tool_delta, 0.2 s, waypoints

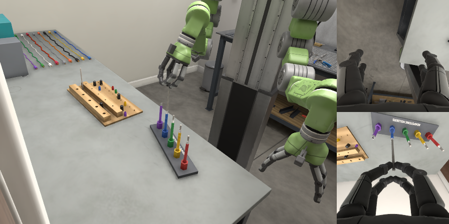R 24 397 813, -36 91 -22, 53 0 -85, 1, tips 19 -6 147, 18 10 147, -18 6 145, -18 -5 145. L 379 494 469, 0 100 0, -76 0 65, 126, tips 18 74 147, 18 -74 147, -18 -74 147, -18 74 147. Base. Camera 670, 4 54 84, 100 -8 0

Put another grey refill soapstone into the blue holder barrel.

R502500504500500500499t500512494i500482491m500488494r500512494 L500500500500500500500 B500500500
